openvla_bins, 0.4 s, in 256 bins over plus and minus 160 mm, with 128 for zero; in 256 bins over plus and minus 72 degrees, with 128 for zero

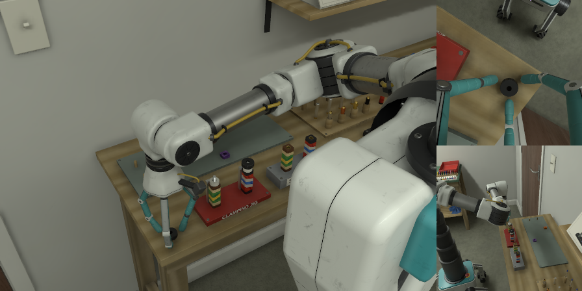R -106 193 958, 1 79 62, -84 35 -43, 44, tips 0 -28 200, 25 14 199, -24 14 199. Camera 748, -1 -79 -62

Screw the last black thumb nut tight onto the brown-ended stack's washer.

128 128 128 128 128 128 17 128 137 128 122 125 128 135 124 128
